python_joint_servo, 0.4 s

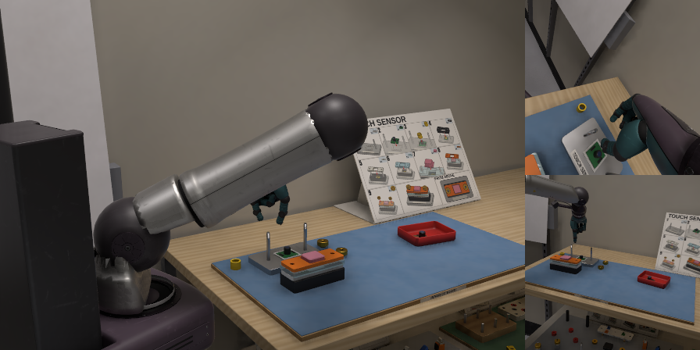R joints 43 63 77 90 -26 63 -74, 514 115 123, 1 0 -100, -20 98 0, 21, tips 15 22 124, 15 71 125, 7 44 74, -10 40 66, -21 39 60. Torso joints 688. Base. Camera -451 -729 571, 72 64 -26, 66 -75 -1
arm.servo_j([0.759, 1.099, 1.340, 1.564, -0.458, 1.106, -1.288])
arm.gripper.move(0.021)
arm.move_thumb(0.015, 0.022, 0.124)
arm.move_index(0.015, 0.071, 0.125)
arm.move_middle(0.007, 0.044, 0.074)
arm.move_ring(-0.010, 0.040, 0.066)
arm.move_little(-0.021, 0.039, 0.060)
torso.move(0.688)
base.move(0.000, 0.000, 0.000)

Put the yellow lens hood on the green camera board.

arm.servo_j([0.805, 1.005, 1.308, 1.868, -0.457, 0.792, -1.093])
arm.gripper.move(0.020)
arm.move_thumb(0.015, 0.021, 0.124)
arm.move_index(0.015, 0.072, 0.125)
arm.move_middle(0.007, 0.044, 0.073)
